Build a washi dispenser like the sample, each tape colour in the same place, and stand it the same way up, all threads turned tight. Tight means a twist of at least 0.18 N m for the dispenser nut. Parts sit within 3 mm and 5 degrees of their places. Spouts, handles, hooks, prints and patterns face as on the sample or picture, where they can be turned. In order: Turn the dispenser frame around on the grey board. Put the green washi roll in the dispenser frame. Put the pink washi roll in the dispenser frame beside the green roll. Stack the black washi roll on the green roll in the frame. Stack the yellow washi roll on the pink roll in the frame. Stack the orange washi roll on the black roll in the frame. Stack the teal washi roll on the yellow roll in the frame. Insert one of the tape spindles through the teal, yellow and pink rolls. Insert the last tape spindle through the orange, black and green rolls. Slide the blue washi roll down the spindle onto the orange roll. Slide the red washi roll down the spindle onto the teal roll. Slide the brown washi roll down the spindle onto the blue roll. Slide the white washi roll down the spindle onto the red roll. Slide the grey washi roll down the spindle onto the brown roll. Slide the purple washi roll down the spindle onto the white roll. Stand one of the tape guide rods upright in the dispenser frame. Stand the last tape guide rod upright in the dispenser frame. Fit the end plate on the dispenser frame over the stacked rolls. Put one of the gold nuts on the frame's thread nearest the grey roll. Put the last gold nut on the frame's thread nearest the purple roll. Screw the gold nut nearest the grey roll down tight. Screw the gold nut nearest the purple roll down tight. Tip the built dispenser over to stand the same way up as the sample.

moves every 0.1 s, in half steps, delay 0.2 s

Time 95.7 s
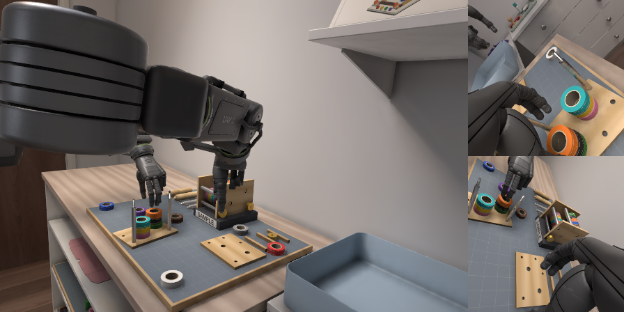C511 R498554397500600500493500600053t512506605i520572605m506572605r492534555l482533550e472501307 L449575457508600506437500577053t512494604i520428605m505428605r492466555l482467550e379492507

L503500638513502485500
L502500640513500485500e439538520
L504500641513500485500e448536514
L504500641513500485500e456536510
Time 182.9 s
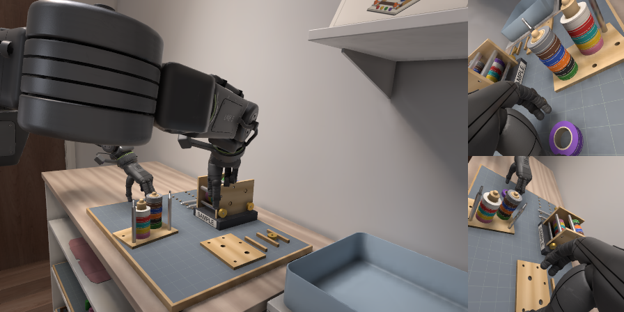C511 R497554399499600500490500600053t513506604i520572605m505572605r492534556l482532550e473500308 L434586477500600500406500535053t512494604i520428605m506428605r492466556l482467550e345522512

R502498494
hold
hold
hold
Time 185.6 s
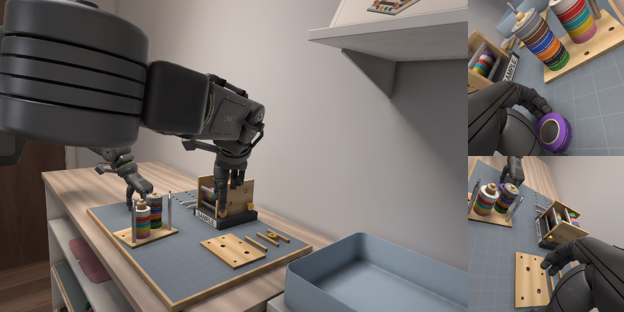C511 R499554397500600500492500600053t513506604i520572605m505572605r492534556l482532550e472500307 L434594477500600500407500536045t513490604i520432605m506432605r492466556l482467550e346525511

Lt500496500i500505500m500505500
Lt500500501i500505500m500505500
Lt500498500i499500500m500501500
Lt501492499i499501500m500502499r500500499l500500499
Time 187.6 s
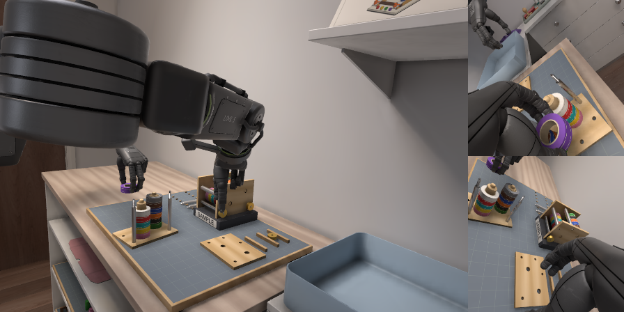C511 R499554397500600500492500600053t513506604i520572605m505572605r492534556l482532550e473500307 L439564446500600500427500569037t512487604i520437605m505436605r492465548l482466543e366515511

L538492458500518497500
L518496479500510497500
hold
hold
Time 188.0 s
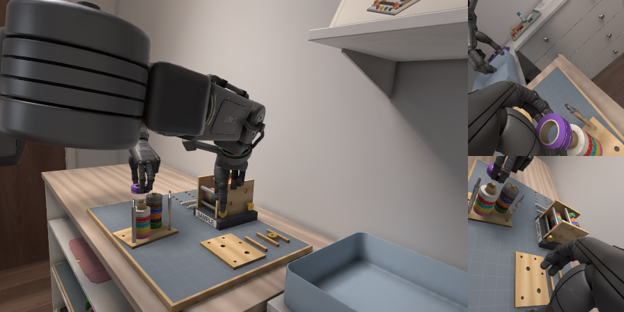C511 R499554397500600500492500600053t513506604i520572605m505572605r492534556l482532550e472500307 L447562437500600500436500577037t512487604i520437605m505436605r491465547l482465542e378515506

hold
hold
L497504500
L497510500
L497518500
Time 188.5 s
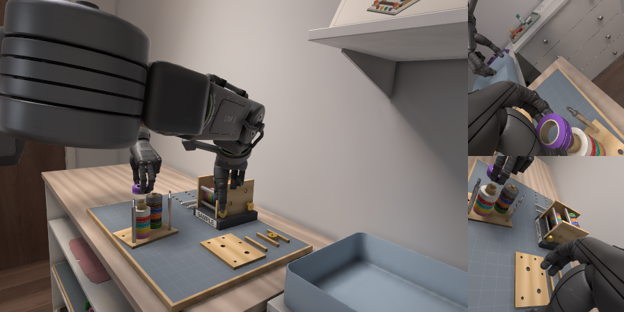C511 R499554397500600500492500600053t513506604i520572605m505572605r492534556l482532550e472500307 L447562437500600499437501578037t512487604i520437605m505436605r491465547l482465542e378515506

L497524500
L497526500
L497524500
L497522500
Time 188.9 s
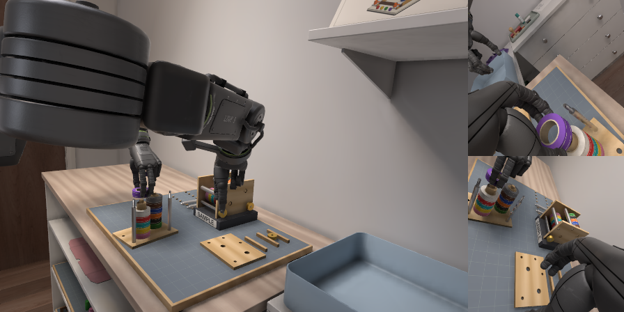C511 R499554397500600500492500600053t513506604i520572605m505572605r492534556l482532550e472500307 L447565437500600499437501578037t512487604i520437605m505436605r491465547l482465542e378517506

L497522500
L497526500e504508495
L497530500
L497526500
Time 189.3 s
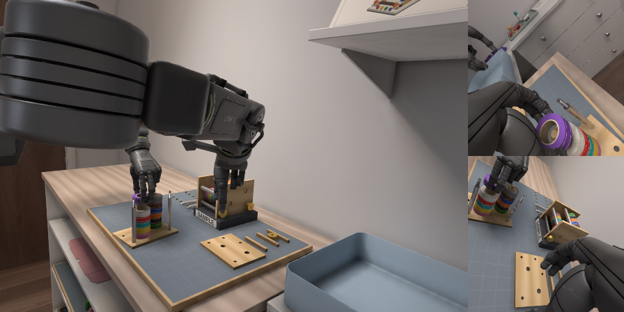C511 R499554397500600500492500600053t513506604i520572605m505572605r492534556l482532550e472500307 L447569437500600499437501578037t512487604i520437605m505436605r491465547l482465542e378519505

L498520499
hold
hold
L497500500
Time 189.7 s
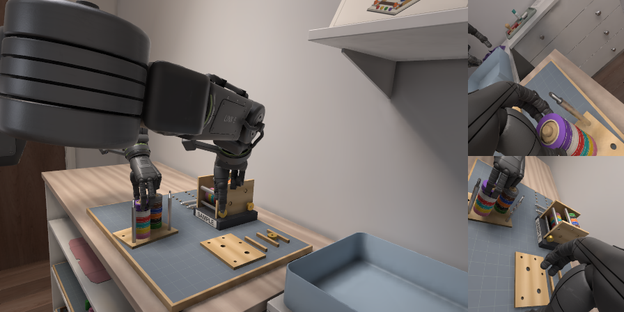C511 R499554397500600500492500600053t513506604i520572605m505572605r492534556l482532550e472500307 L447573437500600499437501578037t512487604i520437605m505436605r491465547l482465542e378521505

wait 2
L497500500t500493499i500503499m500503499
Lt500501500i500501500m500501500
Li500499500m500499500
Lt500501500i500498500m500498500
Lt500501500i500497500m500497500
Lt500503500i500497500m500497500
Lt500506500i500494500m500494500r500500502l500501503
Lt500504500r500501503l500501502
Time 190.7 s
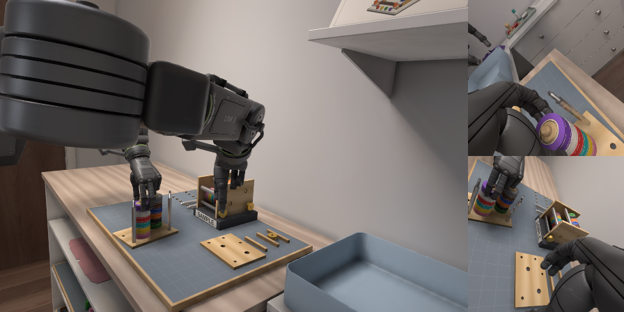C511 R499554397500600500492500600053t513506604i520572605m505572605r492534556l482532550e472500307 L447573437500600499437501578043t512489604i520434605m505433605r491465547l482465542e378521505

Lr500501506l501502505
Ll500501502
L497492500l501502503
L497480500r500500502l501501502
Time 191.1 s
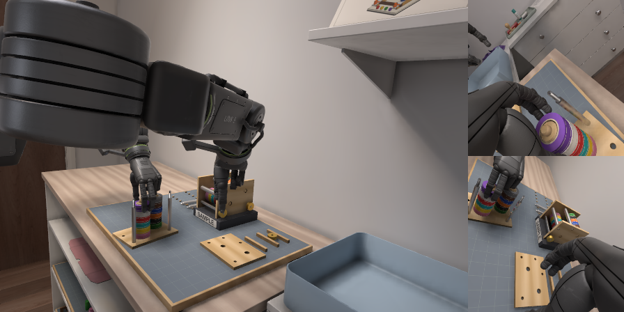C511 R499554397500600500492500600053t513506604i520572605m505572605r492534556l482532550e472500307 L447573437500600499437501578052t512493604i520429605m505428605r491466552l482466546e378521505

L497460500r500500502
L497436500l500500501
L498428499l500500501
L498434499
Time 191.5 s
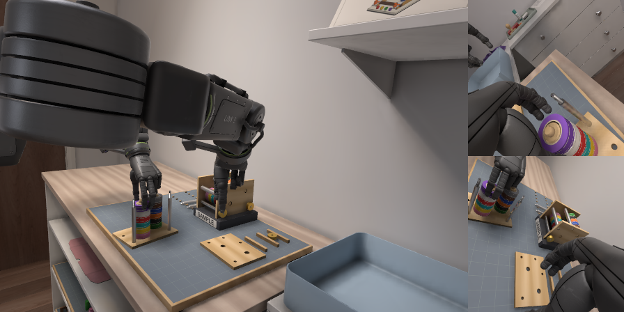C511 R499554397500600500492500600053t513506604i520572605m505572605r492534556l482532550e472500307 L447570437500600499437501577052t512493604i520428605m505428605r491466555l483468549e378518505

L497452498
L496472499l500499501
hold
hold
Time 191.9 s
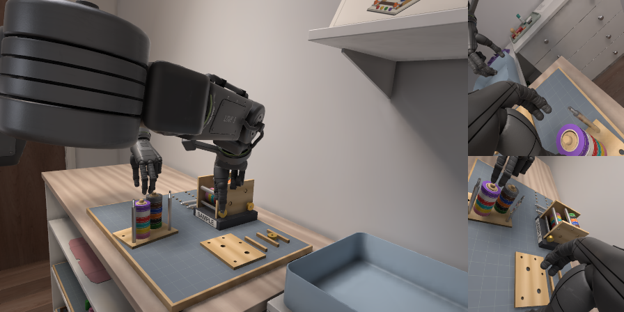C511 R499554397500600500492500600053t513506604i520572605m505572605r492534556l482532550e472500307 L447560437501600500437501578053t512493604i520428605m505428605r491466555l482468549e379514506

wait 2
Lt500501500i499499500
Lt500504501i498494501m500510497
Lt501510500i496488500m499525484
Lt501514499i495486499m500531469
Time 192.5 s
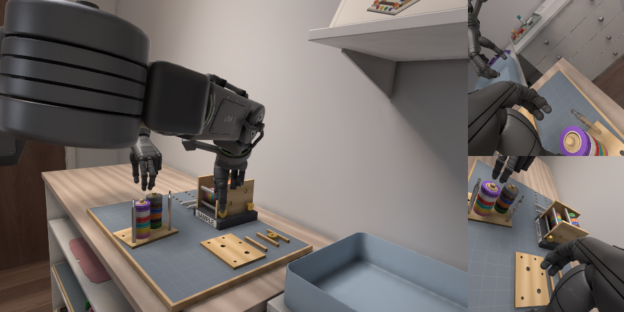C511 R499554397500600500492500600053t513506604i520572605m505572605r492534556l482532550e472500307 L447559437500600499437501578053t512494604i520428605m505428605r491466555l482467550e379514506

Lt501513498i495489498m501523467
Lm501510477
hold
Li499500500m500502494
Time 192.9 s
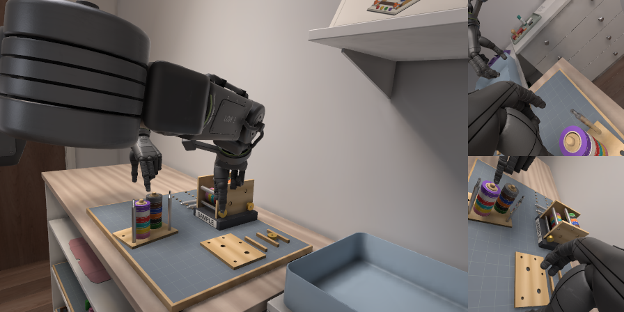C511 R499554397500600500492500600053t513506604i520572605m505572605r492534556l482532550e472500307 L447559437500600499437501578059t513509604i514412604m505462572r491466555l482467550e379514506

Lm500500496
L500498507501500498500t499490501i499505501m500500497
L504498522502500497500t500484501i500511501
L514498549507500493500t500485501i500511501
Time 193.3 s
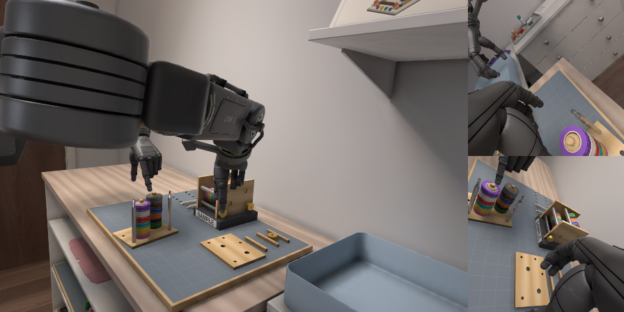C511 R499554397500600500492500600053t513506604i520572605m505572605r492534556l482532550e472500307 L447559437500600499437501578060t513510603i513411604m505463563r491466555l482467550e379514506

L522500582512500487500t500488500i500512500
L531500611517500480500t500487500i500513500e463488517
L536500630519500477500t500486500i500512500e456486520
L539504637520500475500t500488500i500512500e458490517
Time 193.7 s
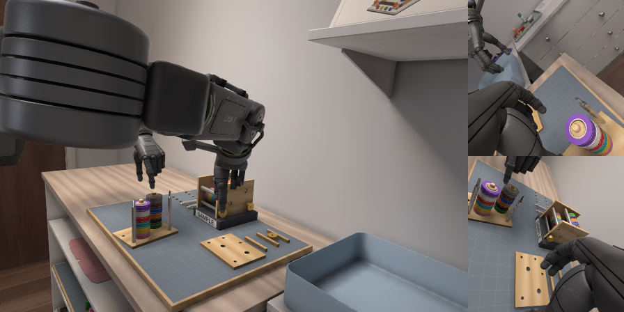C511 R499554397500600500492500600053t513506604i520572605m505572605r492534556l482532550e472500307 L450559445505600504437500578035t513492604i513426605m505463563r491466555l482467550e375513508

L539516640520500475500t500502500i500502500
L537536636520500475500t500497499i500506499m500500499l500500499
L536558630519498477500t500498500i500504500m501500500l500501500
L534574623520498480500m501500500
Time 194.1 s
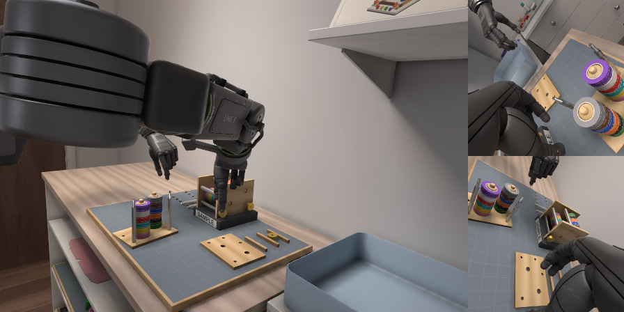C511 R499554397500600500492500600053t513506604i520572605m505572605r492534556l482532550e472500307 L457561467518597514437501578020t513483605i513437605m505463563r491466555l482467550e368513510

L533586618520498480500t500499500m500500501
L531592614519500481500t500496499i500505499m499500500l501500499
L529596613517500480500t500498500i500502500l501499500
L526586600516500482500t500497500i500503500
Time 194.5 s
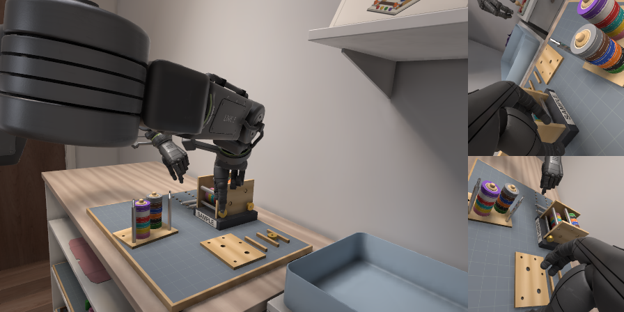C511 R499554397500600500492500600053t513506604i520572605m505572605r492534556l482532550e472500307 L464572487528593523437500578014t513480604i513442605m506464563r491466555l482468550e366519509

L520570581513498485500t500500501i500500501
L513548554510498490500
L506528529i500499500
L502512511
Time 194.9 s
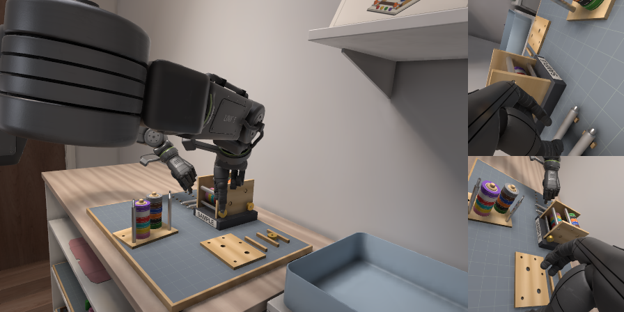C511 R499554397500600500492500600053t513506604i520572605m505572605r492534556l482532550e472500307 L469585503537588530437500578011t513477605i513444606m505464562r491466555l482467550e368527506

L500504503501500498500
hold
hold
hold
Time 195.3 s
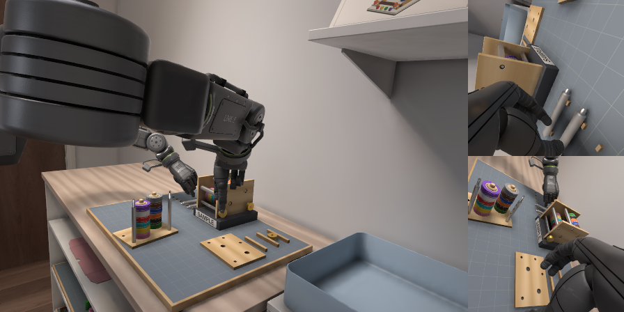C511 R499554397500600500492500600053t513506604i520572605m505572605r492534556l482532550e472500307 L469587505538587532437500577012t513478605i513443605m505464562r491466555l482467550e368528506

L497506500501500498500e503500500
L497518500e505504496
L497530500
L497538498
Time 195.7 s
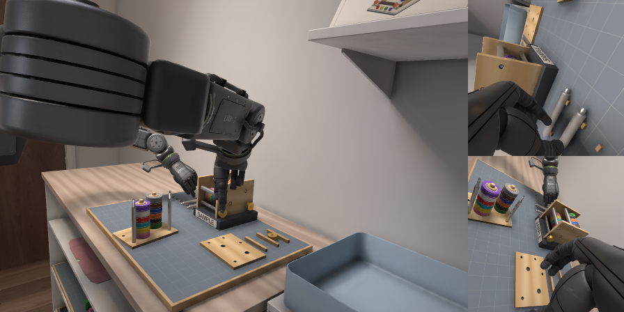C511 R499554397500600500492500600053t513506604i520572605m505572605r492534556l482532550e472500307 L470588505539587532437500577012t513478605i513443605m505464562r491466555l482467550e369528506

L497534498
L497524498
hold
L498504499
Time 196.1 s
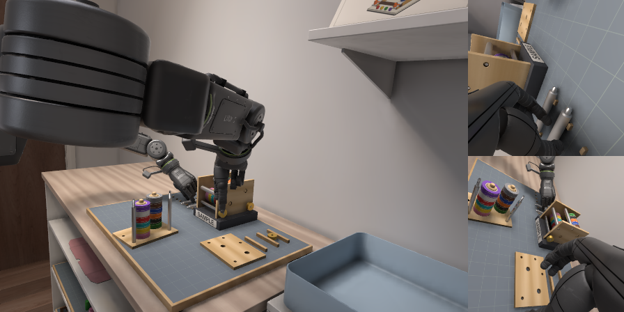C511 R499554397500600500492500600053t513506604i520572605m505572605r492534556l482532550e472500307 L469594505539587532437500577012t513478605i513443605m505464562r491466555l482467550e370531504

hold
Lt500500499
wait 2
Lt500496500i500505500
Li500504500
Li500505500
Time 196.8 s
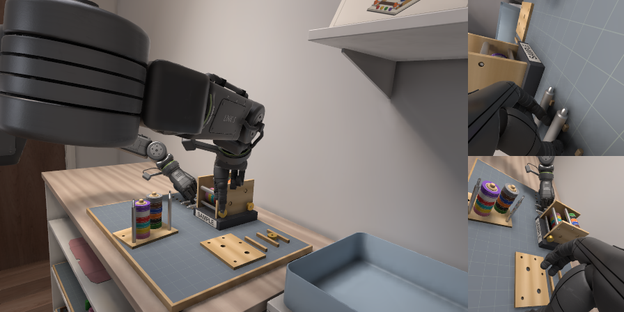C511 R499554397500600500492500600053t513506604i520572605m505572605r492534556l482532550e472500307 L470594505539586532437500577011t513477604i513444605m505464562r491466555l482467550e370531504

Lt500496500i501506500
Li501507500
Lt500501500i501508499
Li501510499
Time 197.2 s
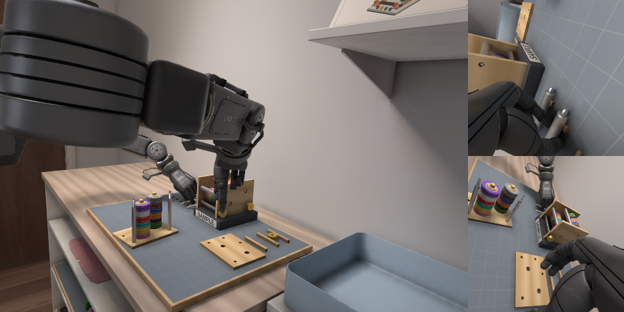C511 R499554397500600500492500600053t513506604i520572605m505572605r492534556l482532550e472500307 L470594505539586532437500577006t513474604i513446606m505464562r491466555l482467550e370531504

Li501509499
L496502502t500498500i501507499
Lt500493499i501508497m500500499r500500499l500500499
Lt501492498i502509496m500500497r500500497l500500498
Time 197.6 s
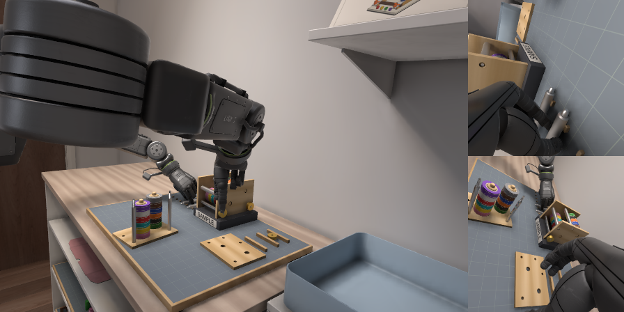C511 R499554397500600500492500600053t513506604i520572605m505572605r492534556l482532550e472500307 L470594505539586532437500577005t513475604i513452607m505464562r491466555l482467550e370531504

Lt501490498i502511496
Lm500500497l500500498
Lm500500497r500500498l500500498
Lr500500498
